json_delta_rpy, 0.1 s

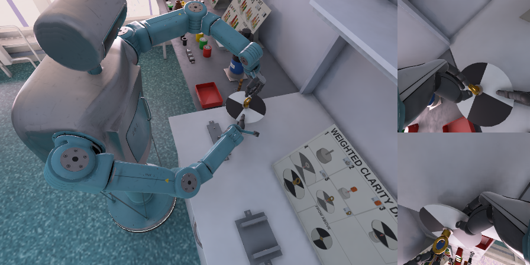R 556 200 51, 30 95 1, 0 1 -100, 0, tips 16 36 123, 21 49 124, 6 50 124. L 573 271 140, -22 -12 -97, -85 -47 25, 13, tips 15 -33 124, 21 -61 125, 4 -61 125. Base. Camera 346 -426 825, 1 56 -83, 100 7 5

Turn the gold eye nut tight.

{"left": {"position": {"x": -1.1, "y": 0.7, "z": 0.0}, "rotation": {"roll": -0.1, "pitch": 0.1, "yaw": 12.6}}}
